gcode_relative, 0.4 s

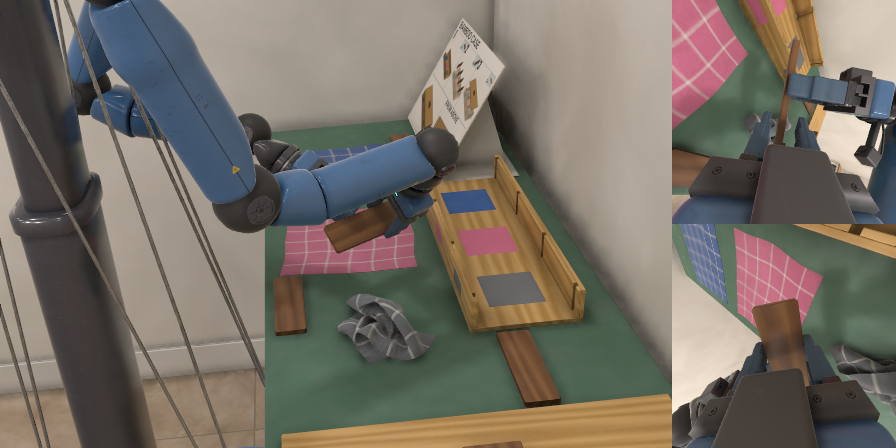R 408 99 137, -32 55 -77, 39 -66 -64, 53. L 342 98 151, 71 -39 -58, 32 -56 77, 36. Base. Camera 280 -1188 825, 3 88 -47, 100 -7 -7

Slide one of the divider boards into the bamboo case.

T1 G91 G1 X0.0 Y0.0 Z0.0 A0.0 B0.0 C0.0 S43.2
T2 G91 G1 X7.0 Y-4.0 Z-5.8
